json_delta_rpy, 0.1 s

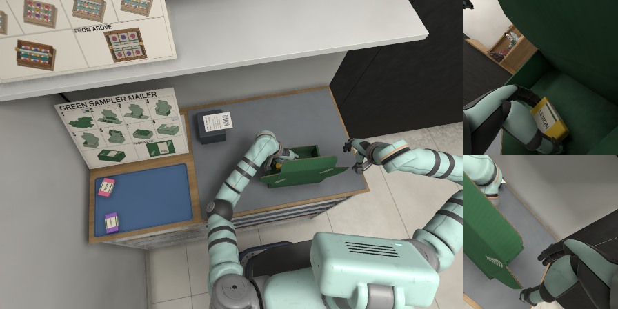R 410 -223 246, -14 1 -99, 99 -2 -14, 55, tips 13 6 105, 18 73 105, 3 73 105. L 500 -60 36, -5 1 -100, 7 100 0, 67, tips 12 2 104, 18 -78 105, 3 -79 105. Base. Camera 164 220 1060, 37 -7 -93, -18 -98 0

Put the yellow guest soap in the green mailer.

{"left": {"position": {"x": -0.1, "y": 0.8, "z": -4.6}, "rotation": {"roll": 0.3, "pitch": -0.9, "yaw": 0.0}, "grip": 0.66}}
